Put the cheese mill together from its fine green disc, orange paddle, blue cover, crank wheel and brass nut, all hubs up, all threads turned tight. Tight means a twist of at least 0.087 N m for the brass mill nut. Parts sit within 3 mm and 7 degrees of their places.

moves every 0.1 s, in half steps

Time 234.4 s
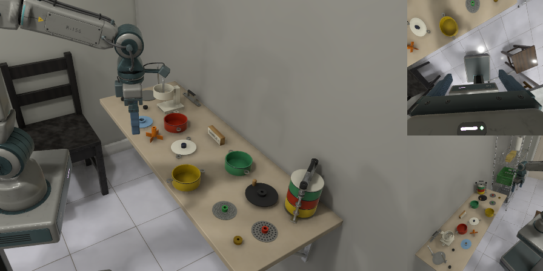C535 R457640461500600501520500402110e374560443

hold
B504500503
B513500511
B525501522
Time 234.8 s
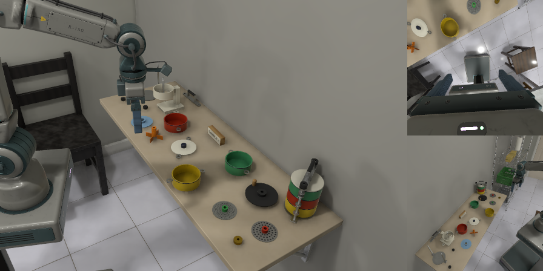C535 R459640463501600501521500402110e376560444

B538501534
B549502542
B557502548
R502500503 B562503553
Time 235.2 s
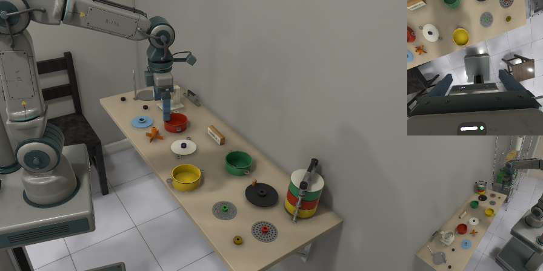C535 R477640482500600501534501406110e394560450

R499500503 B565503555
B565504556
B562503553
B557503547
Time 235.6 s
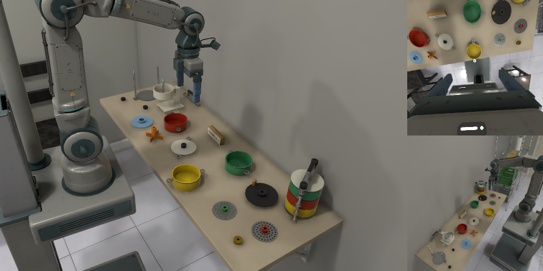C535 R495640509500600501549500413110e418560464

B549502540
B539502533
B527501523
R498498497 B515501511
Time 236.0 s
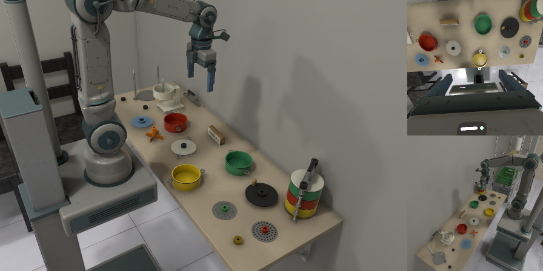C535 R502640525500600500556500417110e432560474

hold
hold
hold
hold
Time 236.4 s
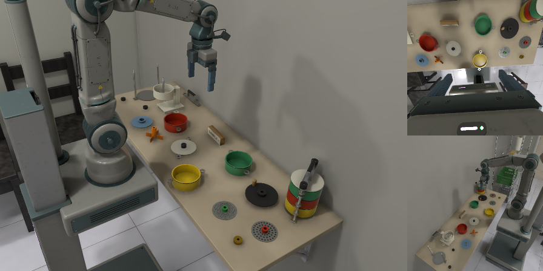C535 R503640524500600501556500417110e433560475

hold
R505514489500494500460 B500500500
R510532479498488501460
R519554463498484501460
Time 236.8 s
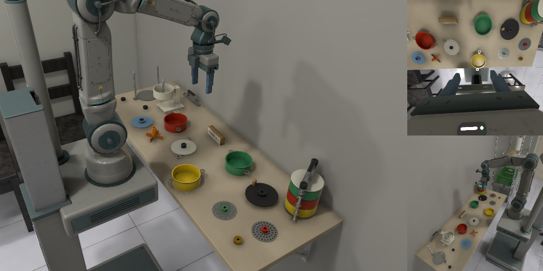C535 R504644521500600500561500421070e434560475

R525572452500484500474
R528582445500486500500
R530586441500486500500
R530588441500484500500
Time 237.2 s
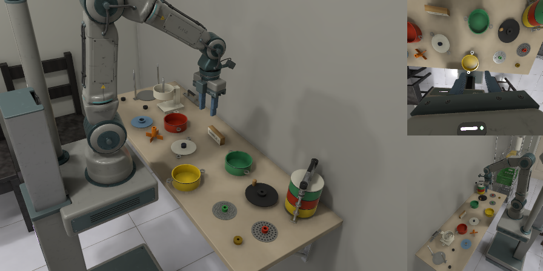C535 R510662509499600500569500428044e440560476

R529588439500484500500
R529588439500486500500
R530588441500486500500
R530588441501484497500
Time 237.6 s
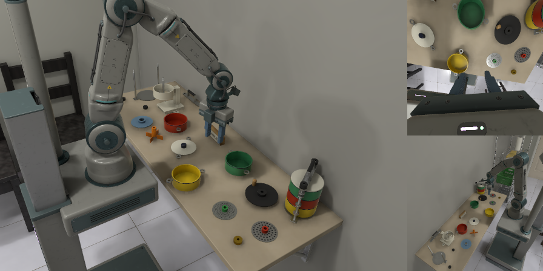C535 R517681497499600500577501436044e452563479

R530588441501484497500
R529588439500486500500
R532588440500486500500
R530588441500484500500
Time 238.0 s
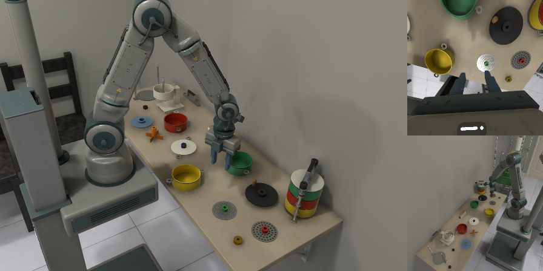C535 R523700484499600500584501445044e470568479

R527590443499484498500
R525590452499486498500
R521586459500486500500
R514574474500486500500
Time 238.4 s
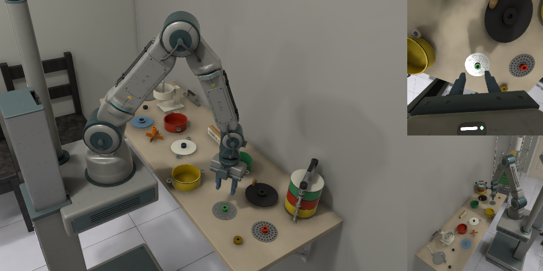C535 R528719474499600500589501455044e489579474

R506562484499486498500
R503544493499490498500
R501528497
R500514500
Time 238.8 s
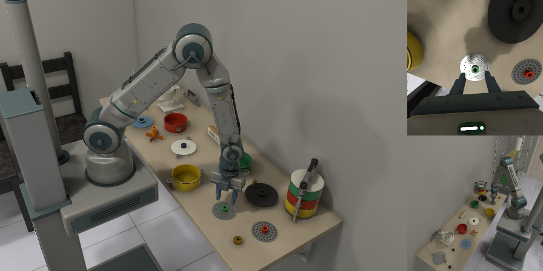C535 R528727473500600500592500460044e497586472

hold
hold
hold
R502512499
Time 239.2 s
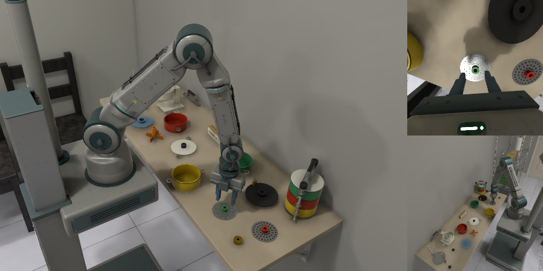C535 R528728473500600500592500460044e497586473

R502526499
R502534499
R499536498
R499530498502500499500
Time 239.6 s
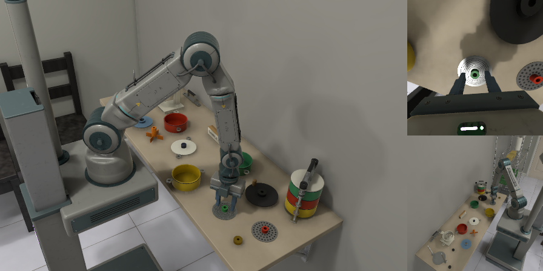C535 R528735472500600500592500460044e502591472

R500520500
hold
R498502501
hold
R500500500
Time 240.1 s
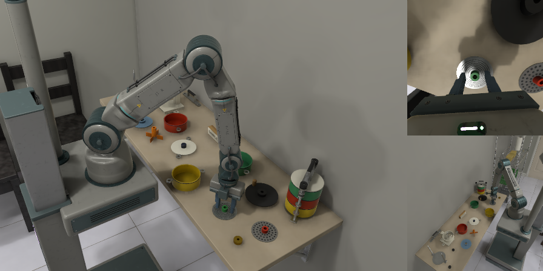C535 R528737472500600500592500460044e504593471

R500500500500500500467
hold
hold
R500500500
R500498500
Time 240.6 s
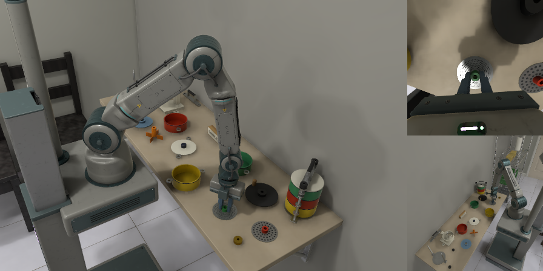C535 R529737472500600500592500460021e504593471

R500482500
R499460503498500501500
R495434511
R490418524
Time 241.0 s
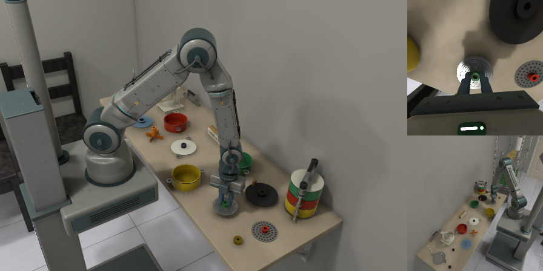C535 R528729473500600500592500460021e498587473

R480424552
R467444580
R461464596
R459476600
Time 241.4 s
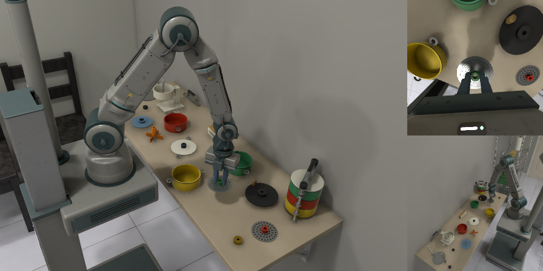C535 R522716488500600499592500460021e486578482

R458480603
R458480603
R458480603
R458480603
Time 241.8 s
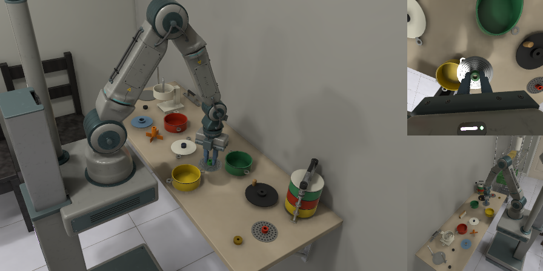C535 R513712510500600499592500460021e477575494

R458480603
R460480602
R460480602
R460480602
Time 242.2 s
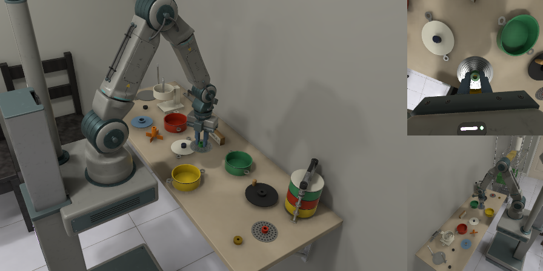C535 R504708532500600500592500460021e469574504

R458482603
R457482601
R457480601
R460480602
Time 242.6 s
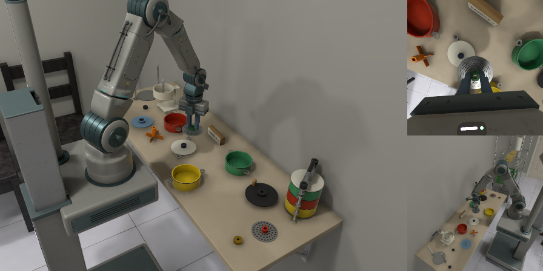C535 R495704554500600500592500460021e462575513

R460480602e470512545
R458480603
R458480603
R460480602
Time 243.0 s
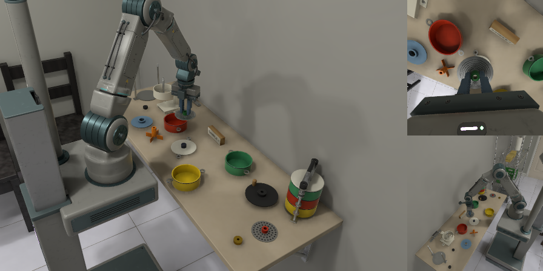C535 R487700576500600500592500460021e456578522

R459480600
R457480601
R458480603502502499500
R460480602
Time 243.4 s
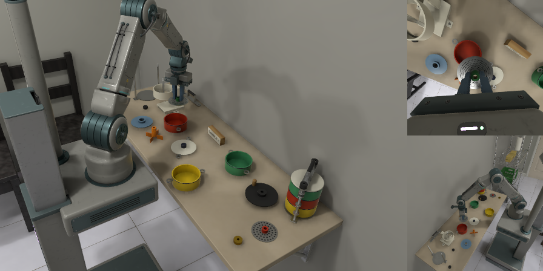C535 R478696597500600500591500460021e452584532

R459480600
R459480600
R460482602
R460482602
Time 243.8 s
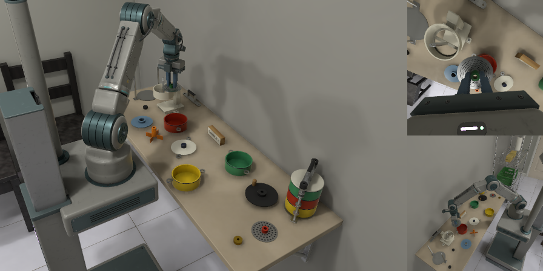C535 R469691619500600500591500459021e449593543

R461484596
R462486591
R468492577
R475496563
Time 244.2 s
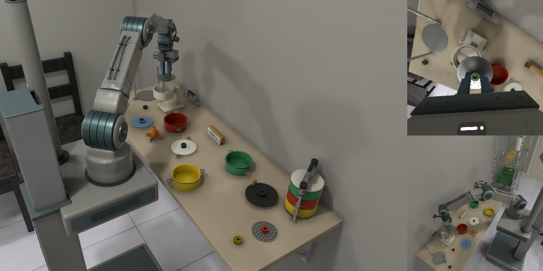C535 R461689638499600500591500459021e446608554

R483498543
R489502527
hold
R499500503
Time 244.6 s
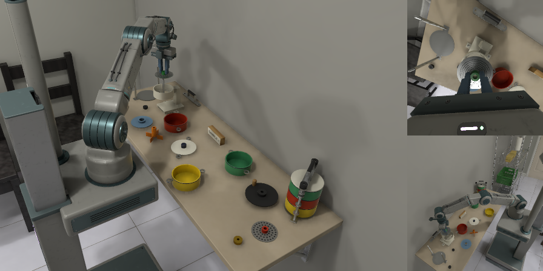C535 R458689645499600500591501459021e445617559

hold
hold
R498510494
R495518489499500498500
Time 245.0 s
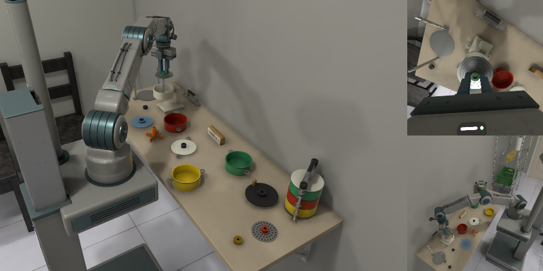C535 R458689645499600500591501459021e445616559

R495524489
R497528495
R499532498
R500536500
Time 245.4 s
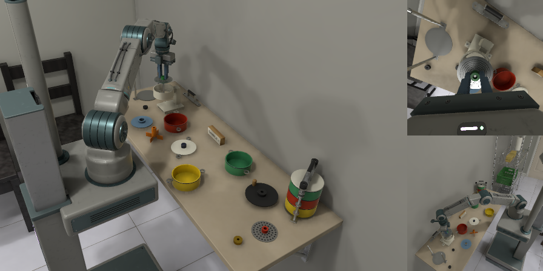C535 R457696643500600500591500459021e444616559

R500550500
R500564500
R501566502
R500558500
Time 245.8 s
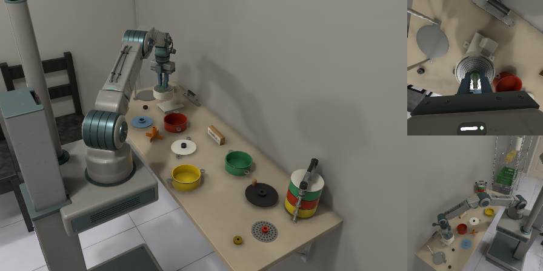C535 R457708643500600499591500459021e444622561

R500542500
R500528500
R500514500
hold
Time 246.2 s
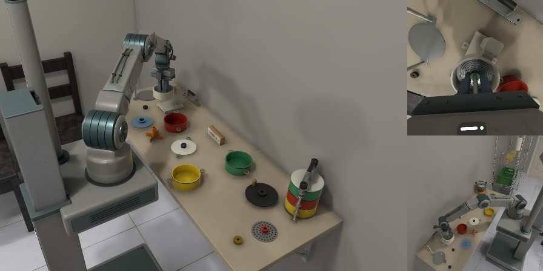C535 R457715643500600500591500459021e445625562

hold
R502502499500500500523
hold
hold
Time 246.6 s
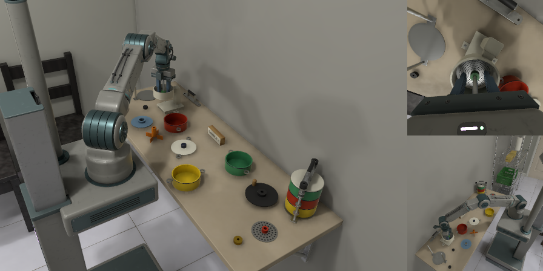C535 R457715643500600500591500459044e445625562

hold
R500488500
R500472500
R500446500
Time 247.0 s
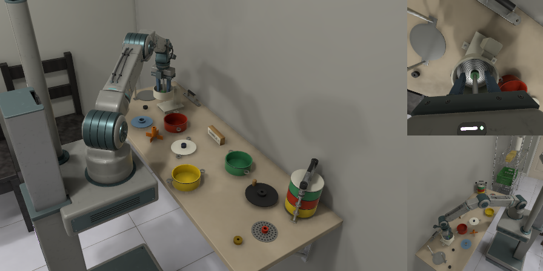C535 R457714643500600500591500459044e445623561

R500420500
R499410488
R498418468
R497450442
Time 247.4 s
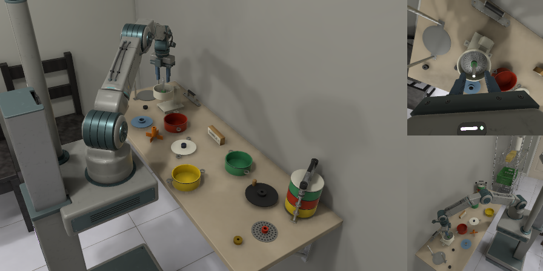C535 R457696640500600500591500459044e444612557

R495492414
R494522398
R492530392
R492532392e488438450
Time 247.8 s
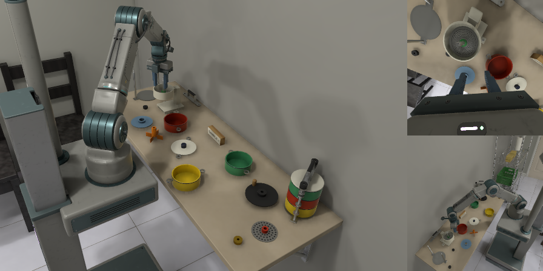C535 R456697620500600500591500459044e443594545

R492532392e489448452
R492532392
R492534392
R494538398498498501500
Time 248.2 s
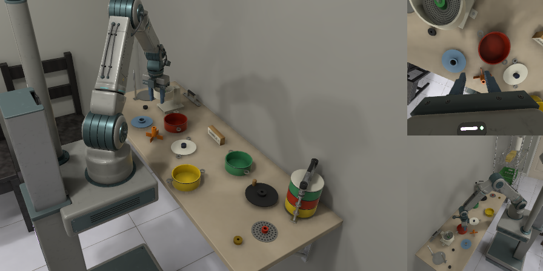C535 R454704598500600501591500459044e442584535

R493546408
R495552428
R496554455
R499548477
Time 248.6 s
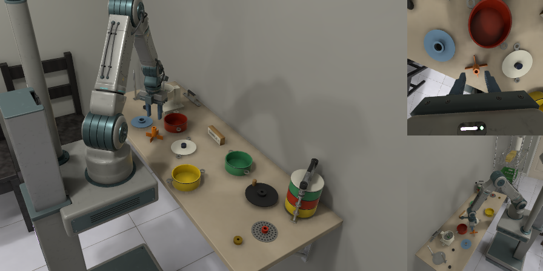C535 R453715582500600500592500460044e443583534

R499538491
R501522497
hold
R500502500
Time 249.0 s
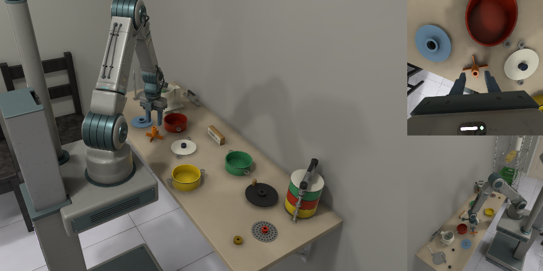C535 R453720581500600500592500460044e443586536

hold
hold
R499514496
R497530492
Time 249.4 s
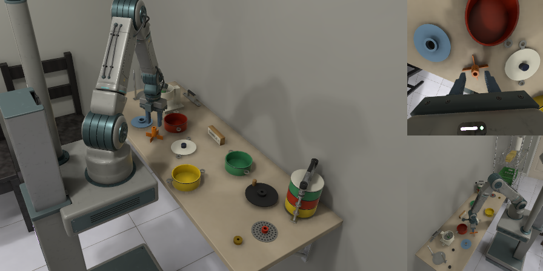C535 R453721581500600500592500460044e444586537

R497544492
R499548496
R501540497
R500528500
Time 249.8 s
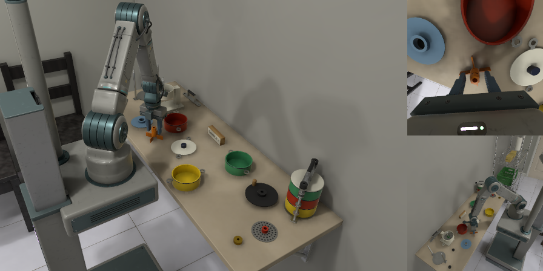C535 R453730579500600500592500460044e445592542

hold
R500504500
hold
hold
R500498500500500500467
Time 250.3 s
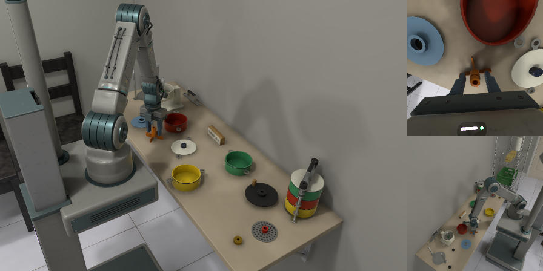C535 R453732579500600500592500460044e445593544

hold
hold
hold
R500498500
R500484500
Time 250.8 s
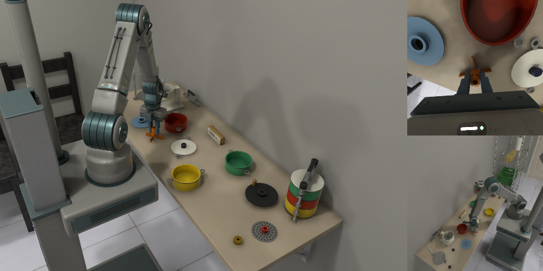C535 R453732580500600500592500460022e445593544

R500464500
R501440504502500499500
R502422513
R502414535
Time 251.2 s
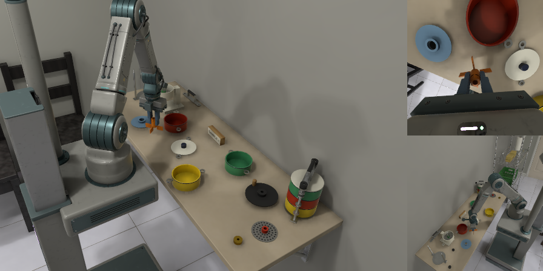C535 R453718582500600501592500460022e443586537

R504418555
R506430573
R507442585
R507446589
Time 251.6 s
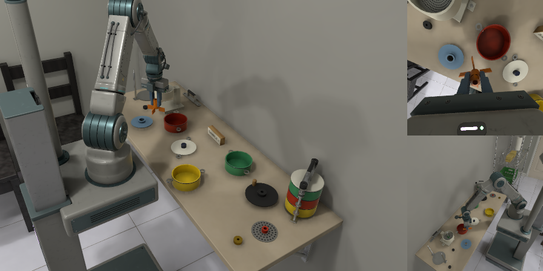C535 R454704598500600500592500460022e442584534

R507448589
R507446589
R507448589
R506450590
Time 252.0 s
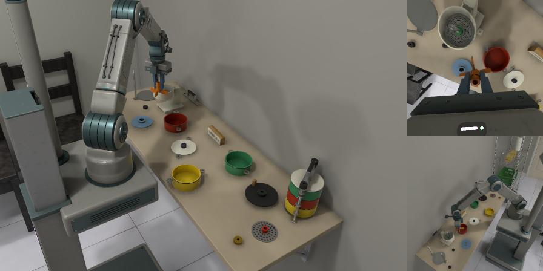C535 R455692617500600500592500460022e442589540

R506454590
R506460588
R507468582
R507482570
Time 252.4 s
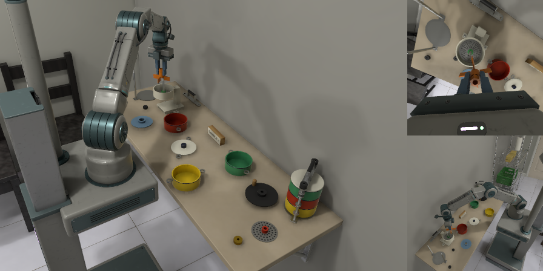C535 R457685635500600500592500460022e443601550

R505492557
R502500539
R501504523
R501504512
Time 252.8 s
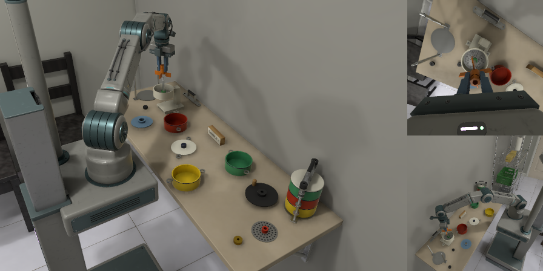C535 R457685643500600500592500460022e444612556

hold
hold
hold
R502512499
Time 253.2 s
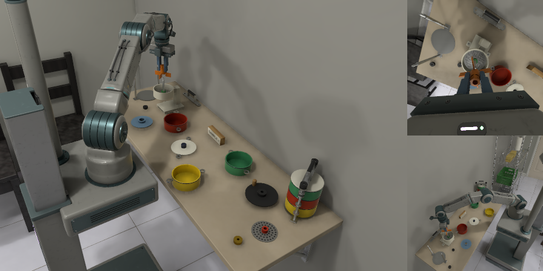C535 R457685643500600501592500460022e444612557

R502526499499500498500
R501534502
R499532503
R500530500
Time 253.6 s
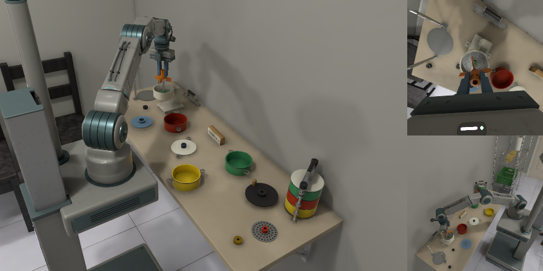C535 R457692643501600500592499460022e444615558

R501530497
R500540500
R500552500
R500556500
